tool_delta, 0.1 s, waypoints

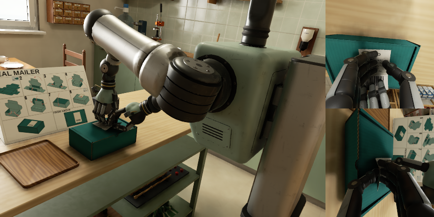R -149 452 954, -78 60 16, -53 -78 33, 0, tips 0 -9 145, 23 4 146, 0 6 146, -23 3 146. L -195 461 1008, -1 100 -1, 64 2 77, 10, tips 0 14 145, 23 -13 146, 0 -13 147, -23 -11 146. Base. Camera 1380, 4 35 93, 99 -12 0

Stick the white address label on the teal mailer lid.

R502501501500500500500t500501499i500498499m500498499r500498499 L500501507500500500501t500500500i500500500m500500500r500499501 B500500500
